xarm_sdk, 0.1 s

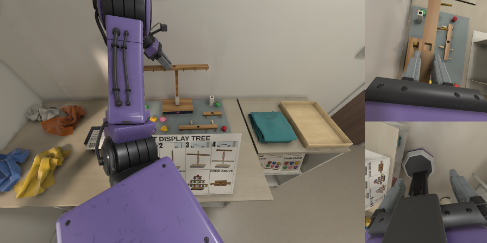R 385 -178 391, 0 0 -100, 0 -100 0, 94. L 382 649 334, 50 -29 -82, -50 -86 0, 25. Base. Head 57 52. Camera 91 63 710, 34 52 -78, 84 -54 0
right.set_servo_cartesian([385.1, -177.5, 391.1, -180.0, 0.0, 0.1])
right.set_gripper_position(850)
left.set_servo_cartesian([381.7, 648.7, 334.4, 180.0, -35.0, -30.3])
left.set_gripper_position(226)
base.move(0.0, 0.0, 0.0)
head.move(57.3, 51.5)

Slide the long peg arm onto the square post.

right.set_servo_cartesian([384.9, -177.0, 391.3, -180.0, 0.0, 0.1])
left.set_servo_cartesian([389.7, 655.7, 333.2, 180.0, -35.1, -30.3])
left.set_gripper_position(136)
